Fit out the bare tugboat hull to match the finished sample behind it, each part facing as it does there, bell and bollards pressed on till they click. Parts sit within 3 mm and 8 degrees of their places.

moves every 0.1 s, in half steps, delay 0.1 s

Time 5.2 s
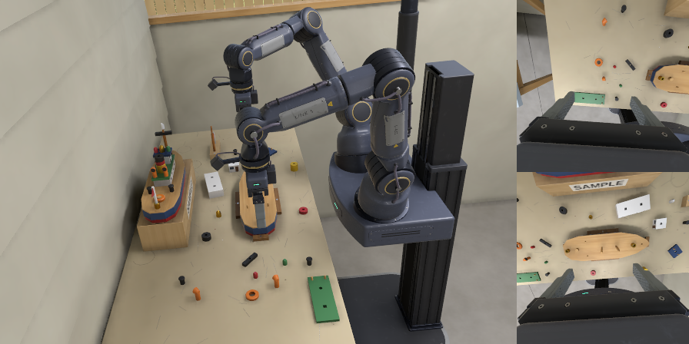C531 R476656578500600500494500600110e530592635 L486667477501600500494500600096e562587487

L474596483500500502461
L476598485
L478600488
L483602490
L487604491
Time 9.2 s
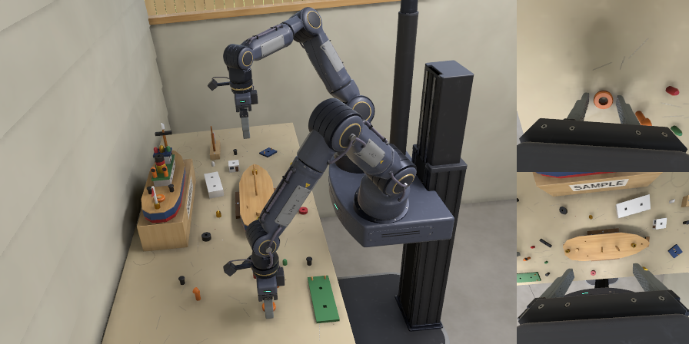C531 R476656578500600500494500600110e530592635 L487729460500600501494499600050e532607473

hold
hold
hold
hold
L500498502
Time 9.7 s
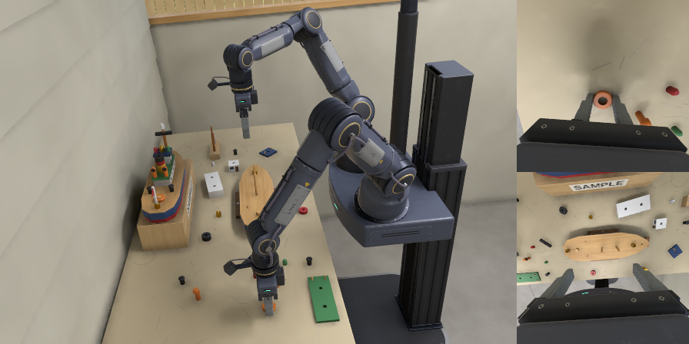C531 R476656578500600500494500600110e530592635 L487729460500600500494500600035e532607474

hold
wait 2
R495498529500502500460 L501476508
R489498558500502500460 L500454520500502500500
R486508582500504500460 L499440546500508500500
R481518597500506500500 L496436571500512500500
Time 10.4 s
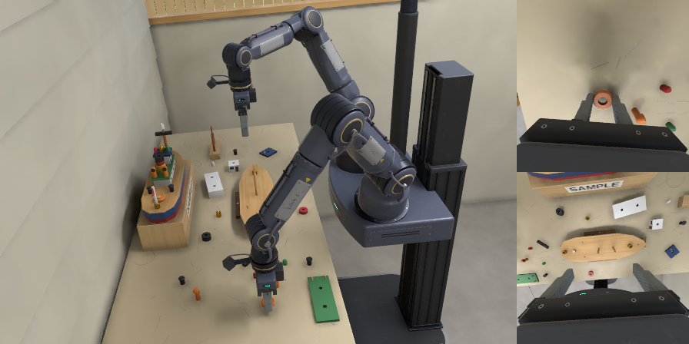C531 R475656584500600500495500600110e532591638 L487724462499600500495500600035e534604476

R480526603500508500460 L494442587500516500500
R480530603500508500460 L495452597500518500500
R480536601500508502463 L494462603502518500500
R480536599500508502500 L492470606502516500500
R480540599500508500500 L495476607500518498500
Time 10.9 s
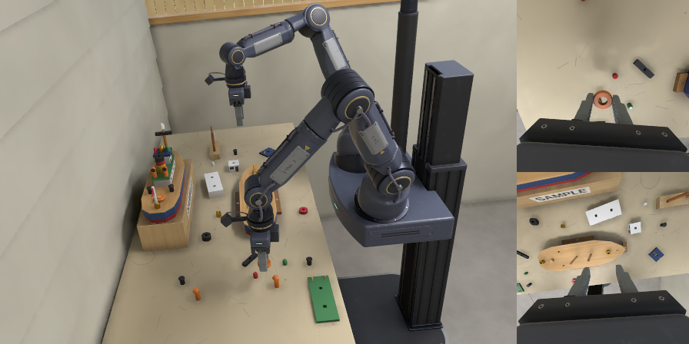C531 R469663610500600500502500600040e538591646 L485710485499600500509500600035e540595485

R480542599500508500500 L495480609500518500500
R481544595500506500500 L493484608500518500500
R481546593502506502500 L495488607502518500500
R481550593502508502500e483522528 L493492608502518500500
R481554591500508500500 L493496610500518500500
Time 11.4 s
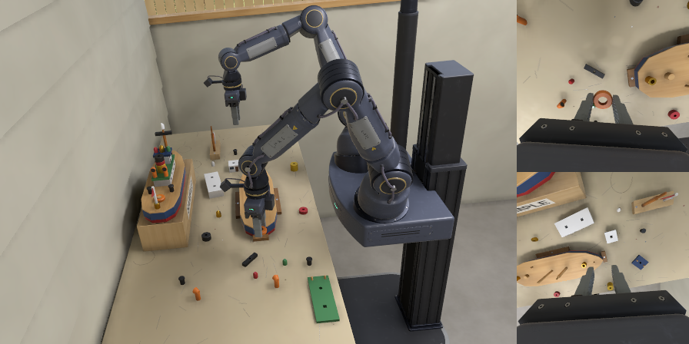C531 R464675637500600500508500600032e537594652 L483705514500600500526500597035e537593495

R482558589500508500500 L493502610500518500500
R484560583500506502500 L494508603502518500500
R485566580500506502500 L497518591502516500500
R485572576502506500500 L497524575500512502500
R486578568502506500500 L498528549500508502500
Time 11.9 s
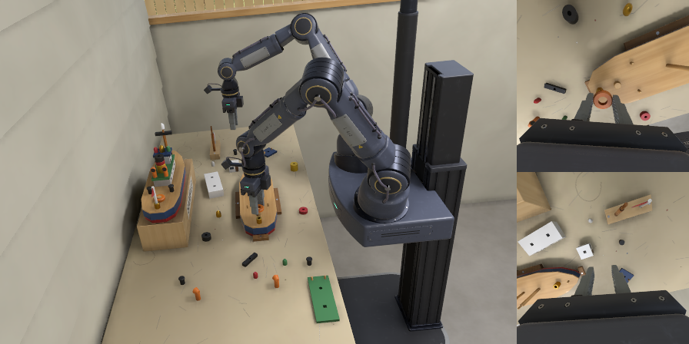C531 R458692660500600499515501599032e531602660 L482707542500600500541500591035e528595507

R489582558500506502500 L499526524
R493582545500506502500 L501518508502502500500
R495574529
R498558514502502502500 L502498498
R501542506
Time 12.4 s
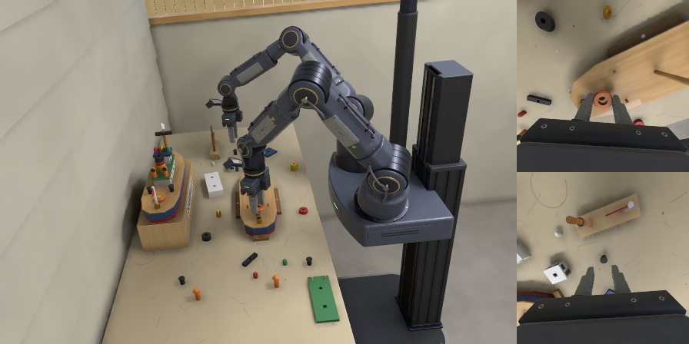C531 R455713675500600499519501598032e522613666 L481713549500600500545500589035e523598512

R502522500
R502506498500500500500
hold
hold
hold
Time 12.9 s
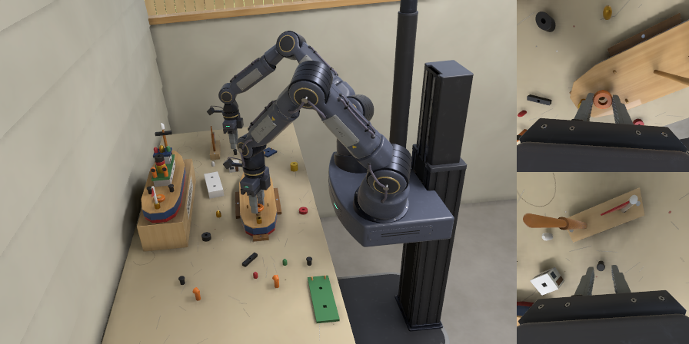C531 R455720676500600500520500598032e520616667 L481713549500600500545500589035e523598512

hold
R502496498 L502500496
R503494496
hold
hold
L502498498
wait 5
R500516496 L504504498
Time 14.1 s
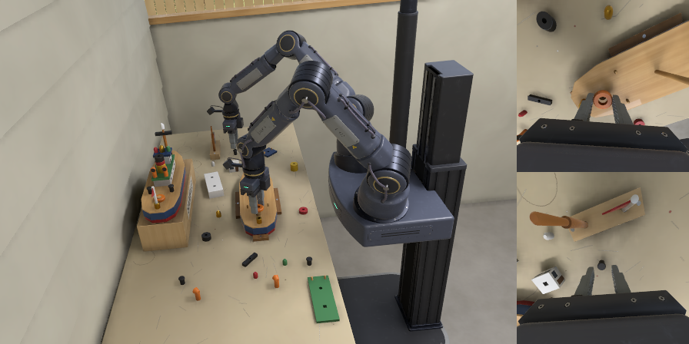C531 R455719675500600500520500598032e520616667 L481713549500600500545500589035e523598512

R499534494 L503510496
R501538494 L502512496
R502530498 L502508498
R502516498 L504508498e490508497
R502504500e499508506 L502508498
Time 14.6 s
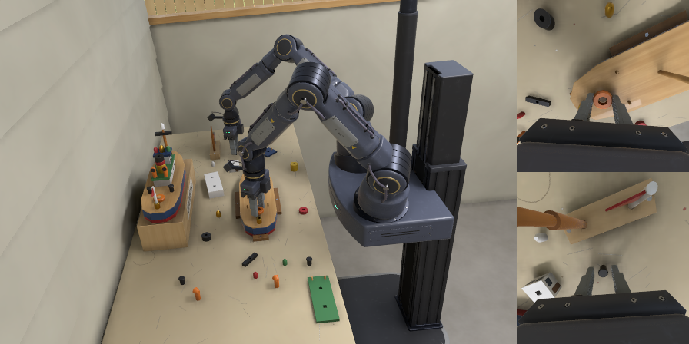C531 R455727674500600500520500598032e517620668 L481715549500600500545500589035e522599513

L502510498
L502510498
L502508498498500500500
hold
hold
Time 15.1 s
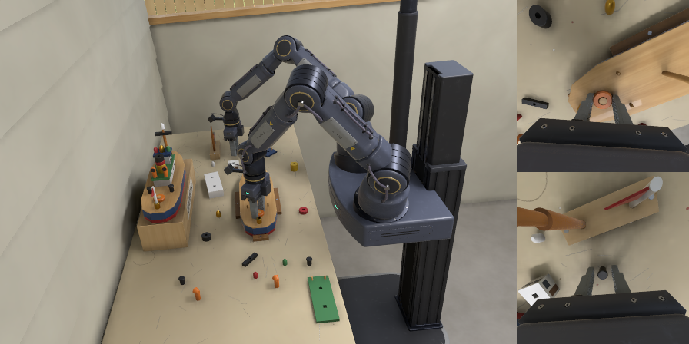C531 R455727675500600500520500598032e517620669 L481717548500600500545500589035e520600513

R502498498500500500468 L502500498500500500512
hold
hold
hold
hold
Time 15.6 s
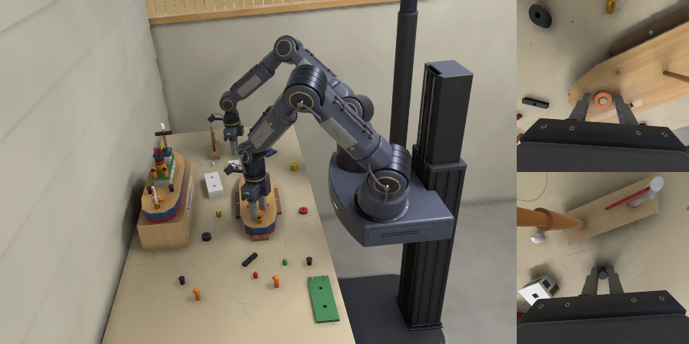C531 R455728675500600500520500598017e517621669 L481718548500600499545501589047e520600513

L502498500
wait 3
R507478489 L502476498
R511460476 L503456496
R520448451 L516446482502502500500
R532450428 L530454464502506500485
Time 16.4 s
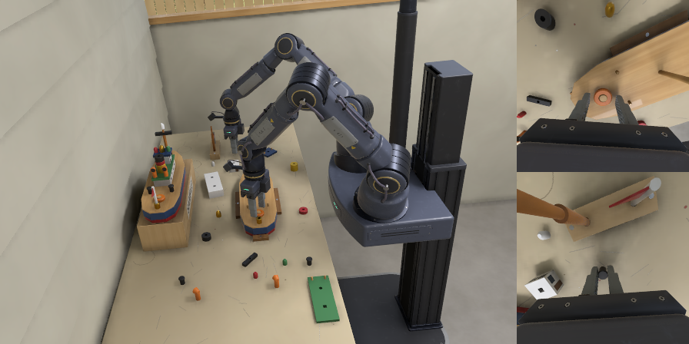C531 R456724673500600500520500598016e519617667 L481713548500600499545501589047e523598512

R538456413 L545468438500508500500
R541464406 L559482420500512500500
R543472404 L566498412500514500500
R543476402 L566508410500514500500
R541480404500502500500 L564514414500512500500
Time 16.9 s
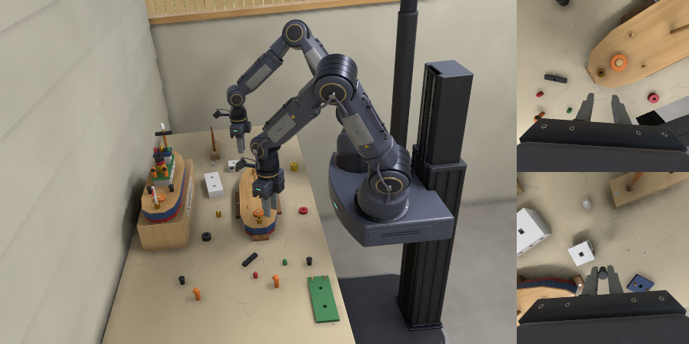C531 R465713650500600500520500598016e525604658 L493706532500600500553500585032e538591499

R539484407e509478475 L566518414498512500500
R536490417 L564524414498514500500
R532496432 L561528420500514500500
R524502447 L556532427500510500500
R516506466 L545532440500508500500
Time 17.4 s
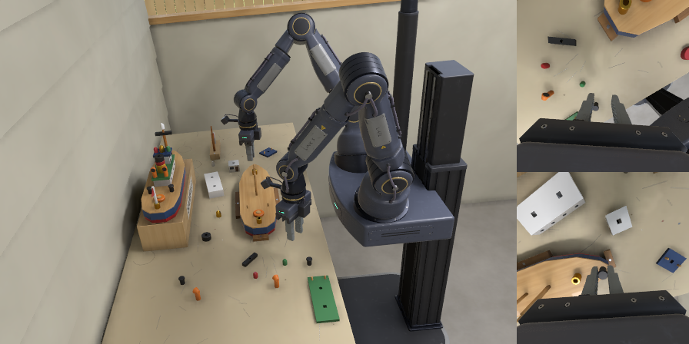C531 R475710627500600501521500598016e528598651 L510712509499600500563500578032e550589489

R508506485 L529528460498506498500
L517524478498504498500
L509514491
hold
hold
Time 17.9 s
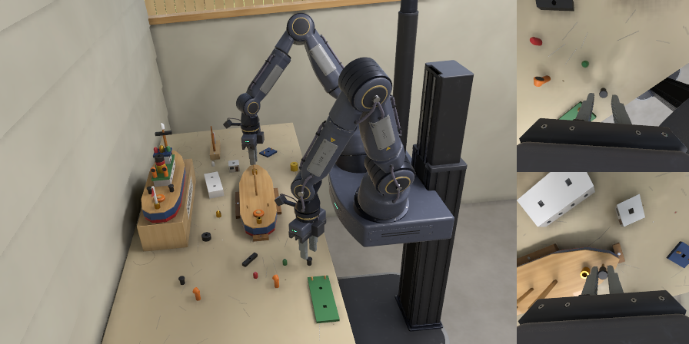C531 R477711623500600500521500598016e527598649 L517719499500600500567500575032e550590486

L502500502
hold
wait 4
R500500502
L500498502
hold
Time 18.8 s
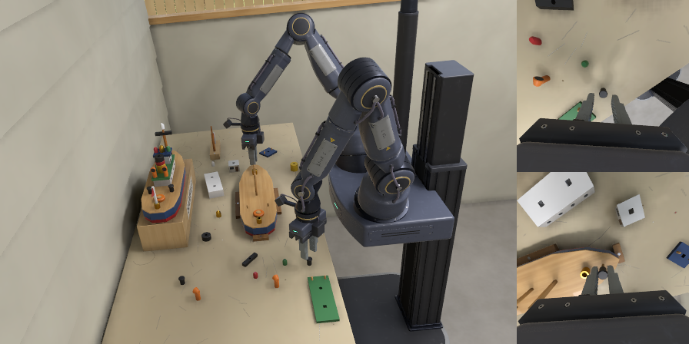C531 R477711623500600500521500598016e527598649 L517719499500600500567500575032e549590486

hold
hold
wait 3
R504504500 L504518500500500502500
R506508499500500502500 L504536500
R504510498 L502538500
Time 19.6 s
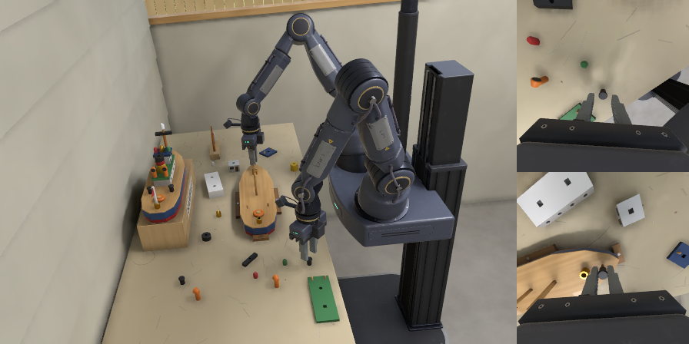C531 R477712623500600500521500598016e526598649 L517722499500600500567500575032e548591486

R502508500 L502530500
R502508500 L502516500
R502508502
R502508500
R502510500
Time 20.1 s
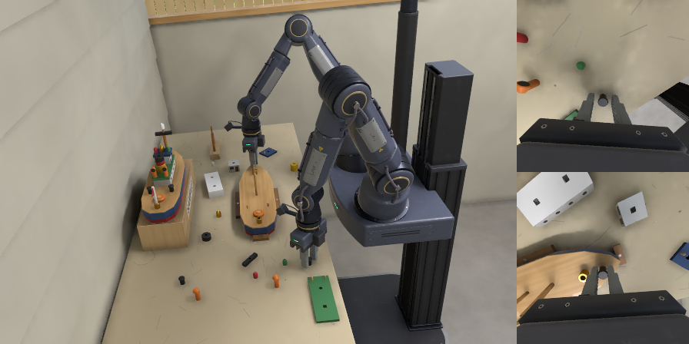C531 R477715623499600500521500598016e525599649 L517727499499600500567500575032e539594487

R502510500
R502510500
R502512500
R502516500
R502516500
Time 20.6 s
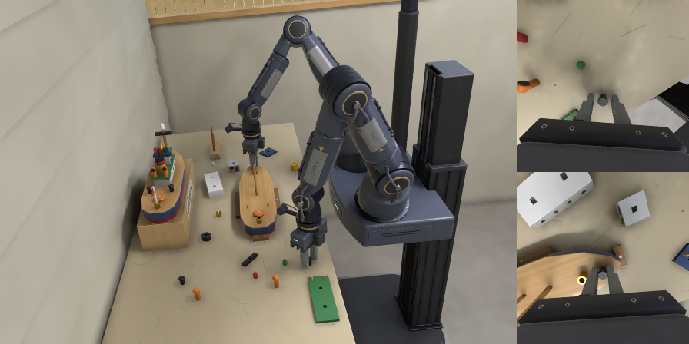C531 R477716623499600501521500598016e524600649 L517727499499600500567500575032e539594487

hold
hold
hold
R506504499
R506496499
hold
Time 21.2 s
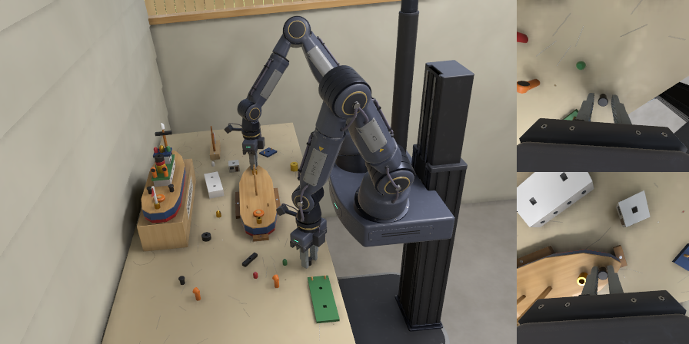C531 R477717623498600500521500598016e523600649 L517727499499600500567500575032e539594487

hold
hold
hold
R502494500500500500516 L502500500500500500468
hold
hold
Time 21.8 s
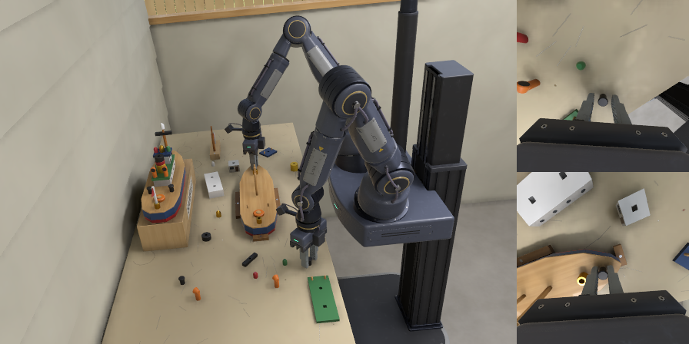C531 R477716623499600500521500598016e524600649 L517727499500600500567500575032e539594487

hold
hold
R500500500
hold
R502500500
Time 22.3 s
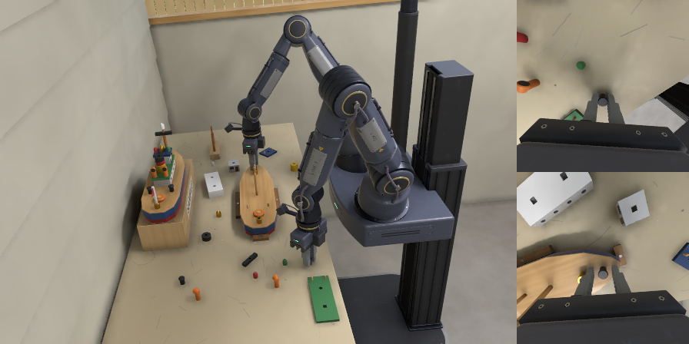C531 R477716623499600500521500598032e524600649 L517727499500600500567500575017e539594487

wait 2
R502478500 L497482510
R500458500 L491462523
R490448497500510500500 L479454547
R475454493500522500536 L470458568
R454466487500538500500 L462462583
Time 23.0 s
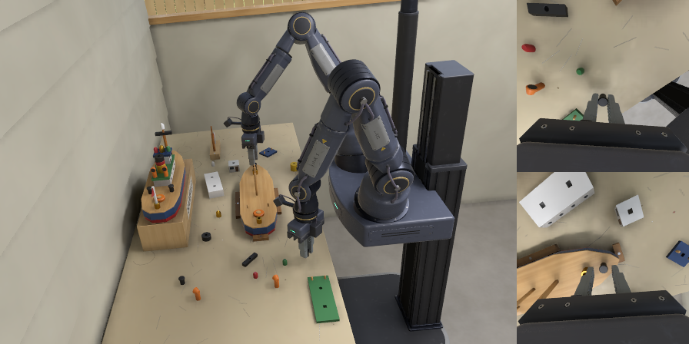C531 R476709622499600500524500597032e528597649 L515721504499600500566501575017e544591489

R440480483500550500500 L460466589
R431494478500558498500 L459474594
R431502478500558498500 L459478592502500500500
R429510478500558500500e446534472 L457480594
R429516478500558502500 L457484596
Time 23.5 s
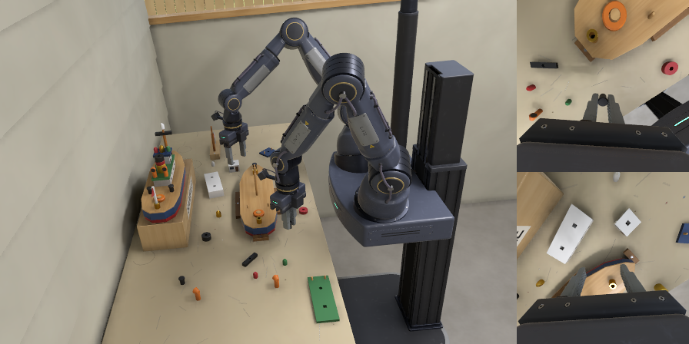C531 R460705618500600500564499577068e519601642 L504713528500600499566501575017e539590498

R431522478500558502500 L457488596
R435528480500556500500 L458490590
R446534484498550500500 L463494581
R458536487498538502500 L470500568
R475532493500526502500 L480504549
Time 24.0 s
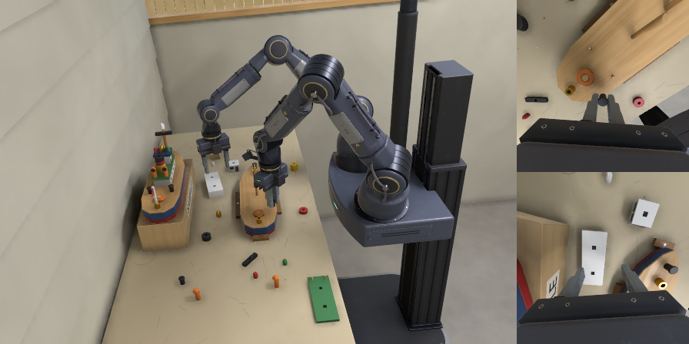C531 R442712613501600500594499535068e505611634 L492710552500600500566500575017e528594511

R489526495500514502500 L487508530
R498514498 L495504513
hold
R502498500500500500500 L502498500
L502500500
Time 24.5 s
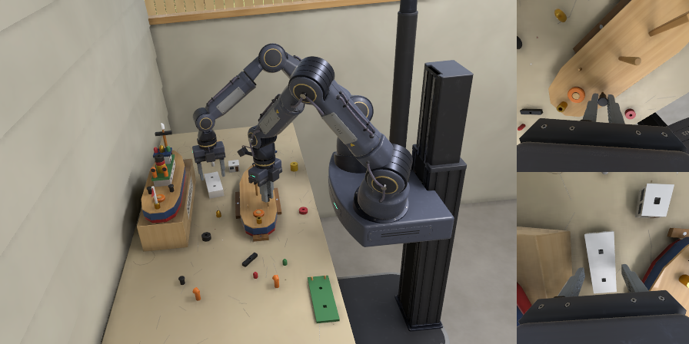C531 R438718612500600500597500523068e501616631 L489711560500600500567500575017e524597517

hold
hold
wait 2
R502518498 L502504498502500502500
R500536498 L503510496
R500540500 L502512496
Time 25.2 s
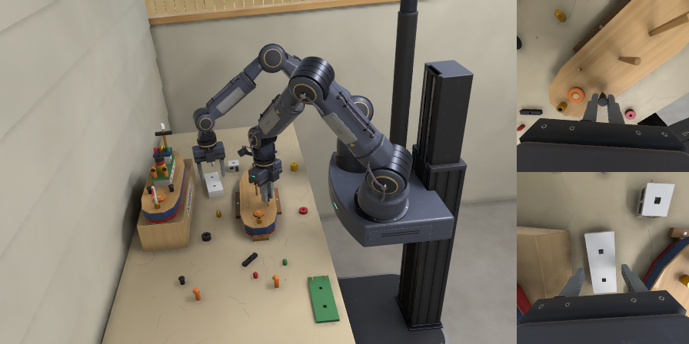C531 R438719612500600500597500523068e501617631 L489712560499600501567500575017e524597516

R500530500 L502510498
R502516500 L502508500
R502504500 L502508500
L502508500
L502508500
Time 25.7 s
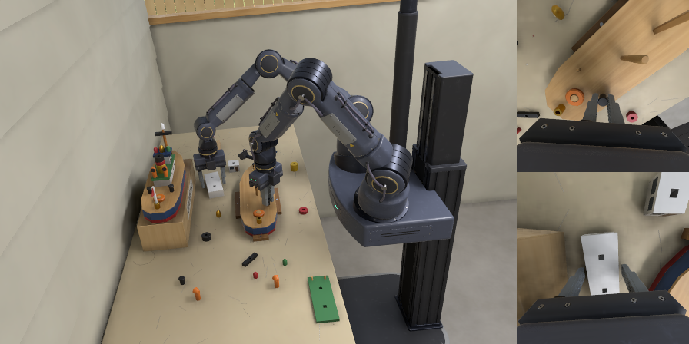C531 R438726612500600500597500523068e498620630 L489715560499600501567500575017e523598517

L502508500
L502510500
L502514500
L502518500
L502518498
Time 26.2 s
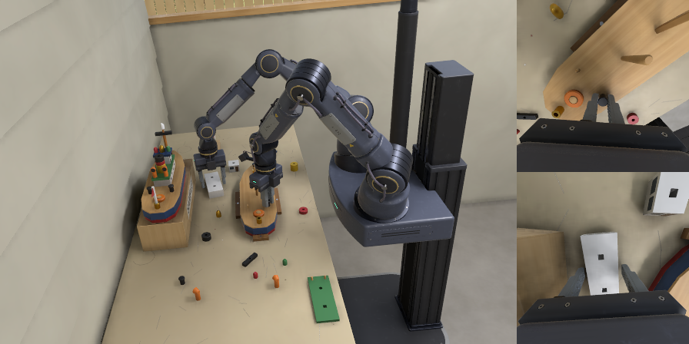C531 R438726612500600500597500523068e498620630 L489716560499600501566500575017e522599518

hold
hold
hold
L502502498
L502496498
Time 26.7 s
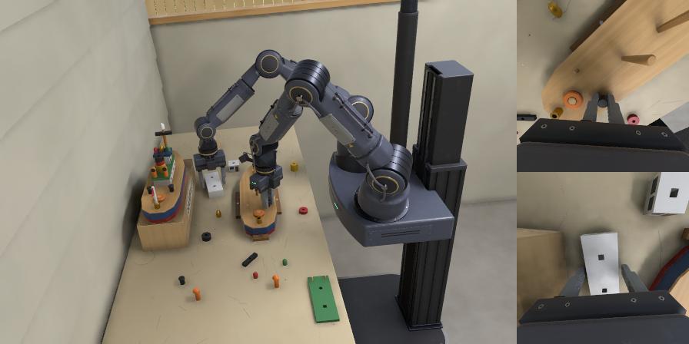C531 R438726612500600500597500523068e498620630 L489717560499600501566500575016e521599518

L504494498
hold
hold
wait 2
R502498500500500502472 L502494500500500500516
hold
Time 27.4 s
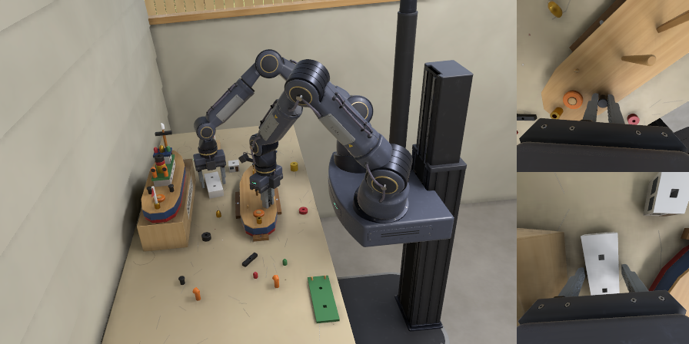C531 R438726612500600500597500523068e498620630 L489717560499600501566500575016e522599518

hold
hold
R502500498
hold
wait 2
R504480498 L502478498
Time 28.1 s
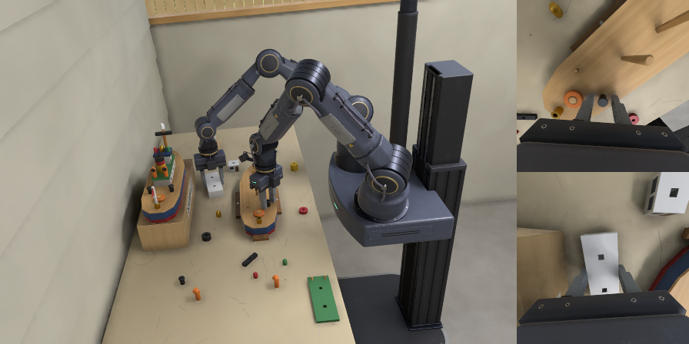C531 R438726611500600500597500523053e498620630 L489716560499600501566500575032e522599518

R509456495 L503456496
R521432487500504500500e527462505 L510446481500490500500
R534420480 L516452462500478500540
R547418472500506500500 L523464439500462500500
R556422467500508500500 L529476422500448500500
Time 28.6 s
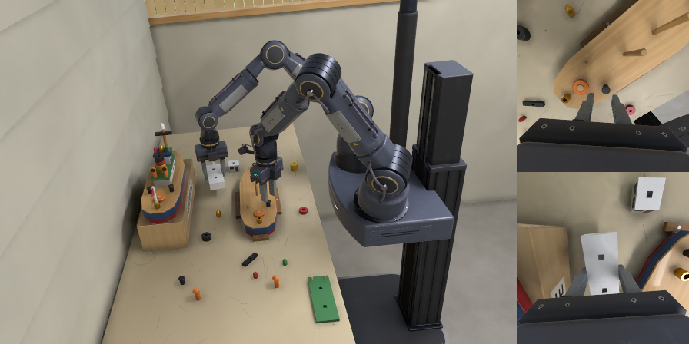C531 R442713609500600500598501521053e504612631 L491707556499600501560500580032e529594512

R564428462500508498500 L532484416500440500500
R567434458502508498500 L532490414500438498500
R571440455502508500500 L532496414500436498500
R573446455500508500500 L532500414500438500500
R577454455500508498500 L534500413500438500500
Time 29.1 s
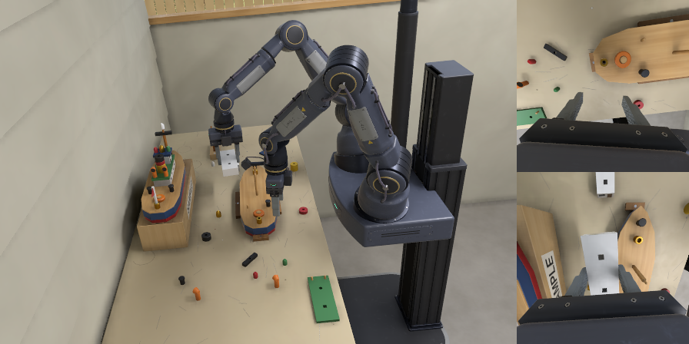C531 R458695599500600501599500513053e519597629 L498703533499600501511500599072e544587502

R577466455500508498500 L532502416500440498500
R571480455500508500500 L532504414500438498500
R558496465500506500500 L532506416498438498500
R538510477 L532508416498438500500
R521518489498502498500 L532512416500438500500
